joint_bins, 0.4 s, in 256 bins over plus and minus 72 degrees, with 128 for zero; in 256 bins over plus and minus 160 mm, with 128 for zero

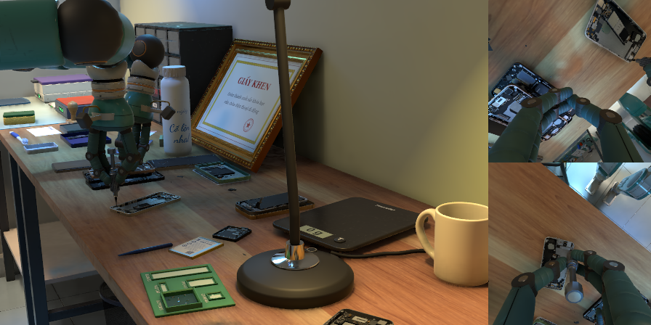R joints 111 50 -82 103 91 -81 -52, 487 -69 67, 0 0 -100, -62 78 0, 4, tips 0 -11 145, 12 10 146, -12 11 146. L joints 100 38 -64 66 -84 96 -89, 552 70 52, -28 -13 -95, -70 -65 30, 0, tips 0 5 145, 12 -3 147, -12 -5 146. Torso joints 383. Base. Camera 172 -1256 391, 43 87 -25, 90 -45 -2

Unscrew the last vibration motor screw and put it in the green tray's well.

127 128 128 128 127 128 128 0 128 128 128 128 128 128 128 128 128 128 128 128 128 128 128 128 0 128 128 128 128 128 128 128 128 128 128 128 128 128
